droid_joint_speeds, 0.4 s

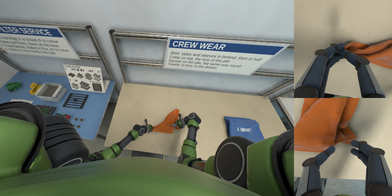R joints 21 -9 87 34 -98 58, 358 -263 872, 2 -1 -100, 16 -99 1, 39, tips 0 -29 145, 12 27 147, -12 27 146. L joints -38 -18 86 35 -30 114, 317 16 831, 21 0 -98, 25 -97 6, 0, tips 0 -4 142, 12 -4 147, -12 4 142. Torso joints 839. Base. Head 6 60. Camera 98 6 1828, 49 5 -87, 10 -100 0

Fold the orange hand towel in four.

[-0.26, -0.14, 0.10, 0.10, 0.26, 0.33, 0.69, 0.000, 0.000, 0.000, 0.000, 0.000, 0.000, 0.000, 0.000, 0.000, 0.00, 0.00, 0.00, 0.00, 0.00, 0.00, 1.00, 0.000, 0.000, 0.000, 0.000, 0.000, 0.000, 0.000, 0.000, 0.000, 0.000, 0.000, 0.000, 0.000, 0.00, 0.00]
